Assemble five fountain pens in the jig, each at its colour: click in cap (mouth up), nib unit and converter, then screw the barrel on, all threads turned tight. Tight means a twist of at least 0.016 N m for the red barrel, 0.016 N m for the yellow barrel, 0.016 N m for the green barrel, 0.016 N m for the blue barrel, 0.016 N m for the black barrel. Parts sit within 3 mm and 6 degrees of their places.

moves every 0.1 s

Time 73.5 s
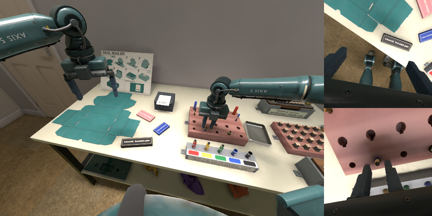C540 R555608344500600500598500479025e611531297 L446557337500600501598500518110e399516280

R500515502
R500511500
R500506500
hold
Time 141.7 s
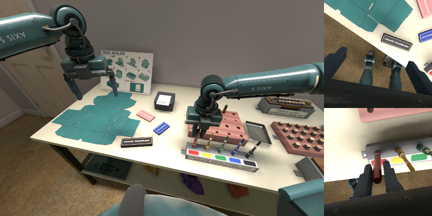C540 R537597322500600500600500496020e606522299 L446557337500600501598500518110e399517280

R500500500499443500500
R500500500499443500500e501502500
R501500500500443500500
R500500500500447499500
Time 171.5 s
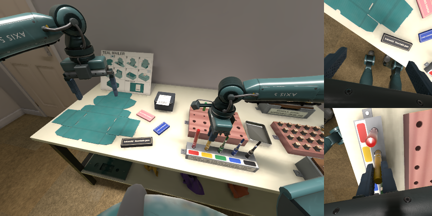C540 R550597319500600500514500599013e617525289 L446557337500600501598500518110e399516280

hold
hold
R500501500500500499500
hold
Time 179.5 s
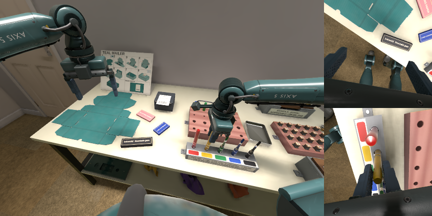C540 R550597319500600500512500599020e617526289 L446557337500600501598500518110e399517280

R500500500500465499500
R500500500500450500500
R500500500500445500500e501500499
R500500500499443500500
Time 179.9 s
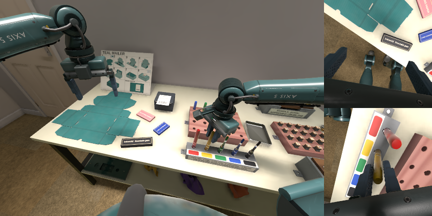C540 R550597319501600500451500587020e617526289 L446557337500600501598500518110e399517280

R500500500499443500500
R500500500500443500500e499500500
R500500500500443500500
R500500500500443499500
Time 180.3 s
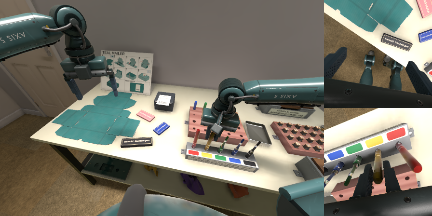C540 R550597319501600501402500522020e617526289 L446557337500600501598500518110e399517280

R500500500500444499500
R500500500499444500500e501498499
R500500500499444500500
R500500500499443500500
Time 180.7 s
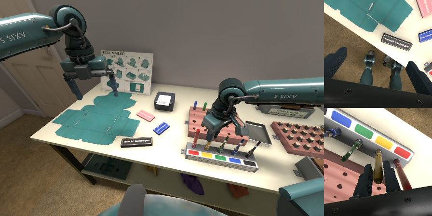C540 R550597319501600501418501443020e617526289 L446557337500600501598500518110e399517280

R500500500499443500500
R500500500500443500500e499499500
R500500500500444500500
R500500500500444500500
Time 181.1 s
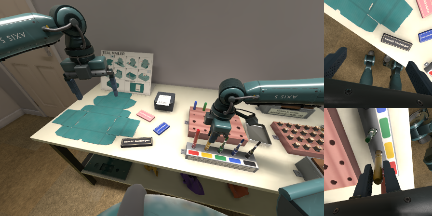C540 R550598319500600501487501401020e617526289 L446557337500600501598500518110e399517280

R500500500499443500500
R500500500499443500500e500500500
R500500500500443499500
R500500500500443499500
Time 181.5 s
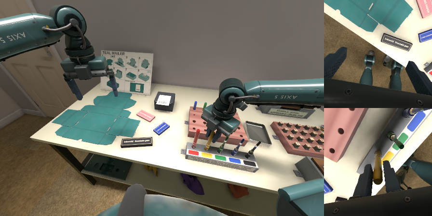C540 R550598319500600501565501424020e618527289 L446557337500600501598500518110e399517280

R500500500499443500500e500499500
R500500500499444500500
R500500500500444500500
R500500500500443500500e498500501
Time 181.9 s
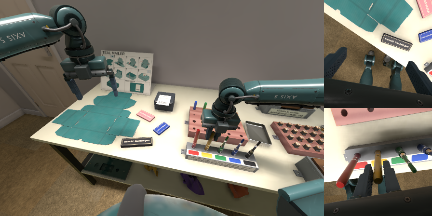C540 R550597319500600500600500497020e618527289 L446557337500600501598500518110e399517280

R500500500499443499500
R500500500499443499500
R500500500499444500500e500499500
R500500500500456500500
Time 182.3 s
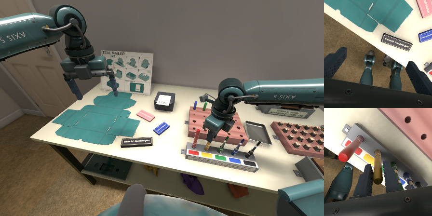C540 R550597319500600500569500572020e617527289 L446557337500600501598500518110e399517280

R500500500500478500500
R500500500500494500500
hold
R500500500500500500480
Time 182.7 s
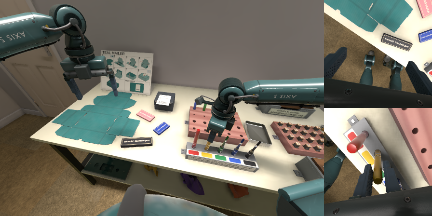C540 R550597319500600500554500584020e617527289 L446557337500600501598500518110e399516280

hold
hold
hold
R500500500500513500500
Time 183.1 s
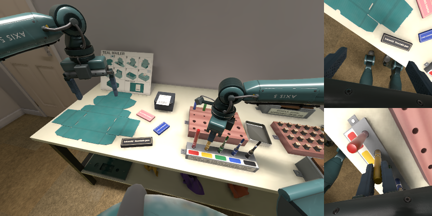C540 R550597319500600500554500584014e617527289 L446557337500600501598500518110e399516280

R500500500501535500500
R500500500501551500500e500499500
R500500500500556500500
R500500500500556500500
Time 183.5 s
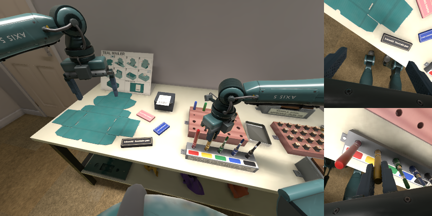C540 R550598319500600500594500535014e617527289 L446557337500600501598500518110e399517280

R500500500501557500500e501500499
R500500500501557500500
R500500501501557500500e501497499
R501500501501557500500
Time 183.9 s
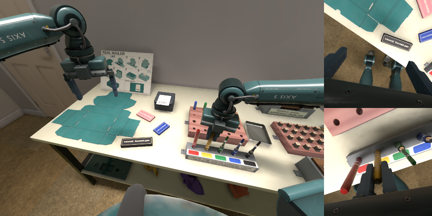C540 R550597319500600500589500454014e617527289 L446557337500600501598500518110e399517280

R501500501501557500500
R500500501501556500500e500499500
R500500501501556499500
R501500501501557499500
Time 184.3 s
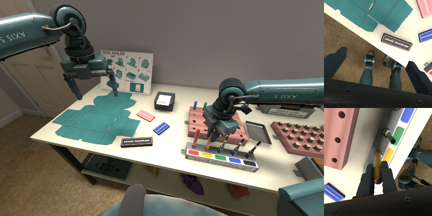C540 R550598319500600500526500403014e617527289 L446557337500600501598500518110e399516280

R501500500501557500500e499500500
R501500500501557500500
R501500500501557499500
R501500500501557499500e497497502
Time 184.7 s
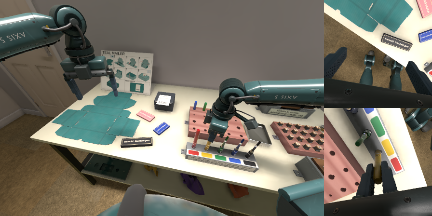C540 R550598319500600501446500416014e618527289 L446557337500600501598500518110e399517280

R501500500501557499500
R501500500501557499500
R501500500500556499500
R501500500500556500500e498497501
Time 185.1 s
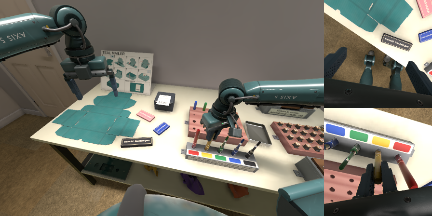C540 R550598319500600501401500484013e617527289 L446557337500600501598500518110e399517280

R501500500501557500500
R500500500501557499500
R500500500500557499500
R501500500500557500500e498498501
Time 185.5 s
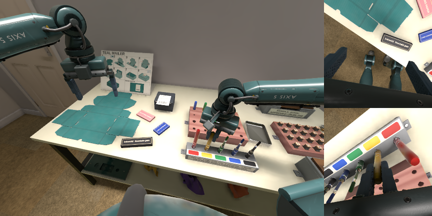C540 R550598319501600500422500562013e617527289 L446557337500600501598500518110e399517280

R501500500500557500500
R500500500500557500500
R500500500500556499500
R500500500501544500500e499497500
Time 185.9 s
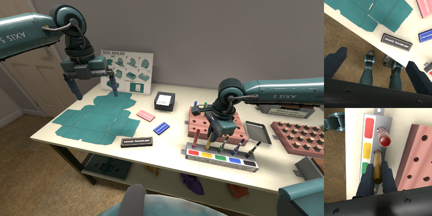C540 R550598319501600500494500600013e617526290 L446557337500600501598500518110e399517280

R501500500501522500500
R501500500500506500500
hold
hold
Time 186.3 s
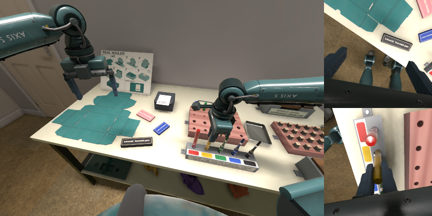C540 R550598319500600500513500599013e617525289 L446557337500600501598500518110e399516280

R500500500500500499510
R500500500500500499506
hold
hold
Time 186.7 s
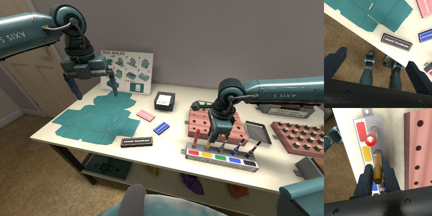C540 R550598319501600500514500599019e617525290 L446557337500600501598500518110e399516280

R500500500500487500500
R500500500500465500500
R500500500500449500500
R500500500499444500500e500499500
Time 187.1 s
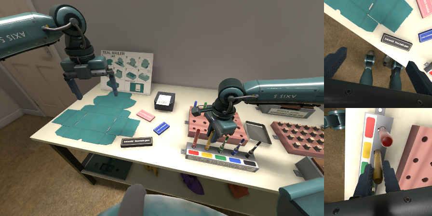C540 R550598319501600501470500596019e617526289 L446557337500600501598500518110e399516280

R500501500499444500500
R500500500500444500500
R500500500500443500500
R500500500500443499500e499500501
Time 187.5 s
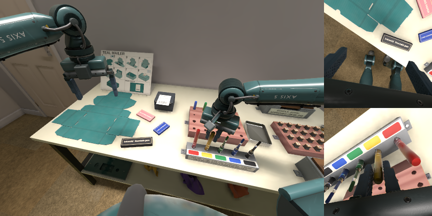C540 R550598319501600501409500542019e617527289 L446557337500600501598500518110e399516280

R500500500500443499500
R500500500499443500500e501498499
R500500500499443500500
R500499501500443500500
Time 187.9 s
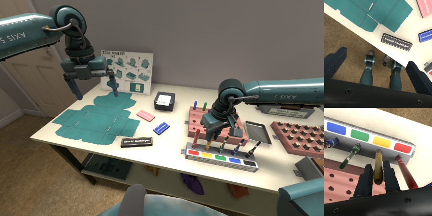C540 R550598319501600501408501461019e617526289 L446557337500600501598500518110e399517280

R500500500499444500500e500500500
R500500500499444500500
R499500500500443500500
R500500500500443500500e499501500
